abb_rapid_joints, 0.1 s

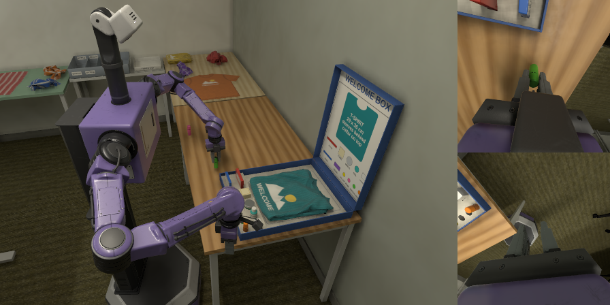R joints 54 76 115 117 46 102 13, 430 -335 202, 0 0 -100, -10 -99 0, 30. L joints 37 75 109 121 37 82 130, 358 300 75, 0 0 -100, -97 -24 0, 21. Torso joints 816. Base. Camera 428 -966 1056, 0 80 -59, 100 0 0
T_ROB_R: MoveAbsJ [54.0,76.4,115.3,117.0,46.2,102.4,13.2], vmax, fine, tool0;
T_ROB_R: g_MoveTo 29.8;
T_ROB_L: MoveAbsJ [36.7,75.1,108.7,121.5,37.3,81.7,130.1], vmax, fine, tool0;
T_ROB_L: g_MoveTo 20.8;
Set_torso [816.4];
Set_base [0.0,0.0,0.0];

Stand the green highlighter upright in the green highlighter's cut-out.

T_ROB_L: MoveAbsJ [39.3,77.7,109.8,125.0,39.3,85.0,128.8], vmax, fine, tool0;
T_ROB_L: g_MoveTo 18.1;
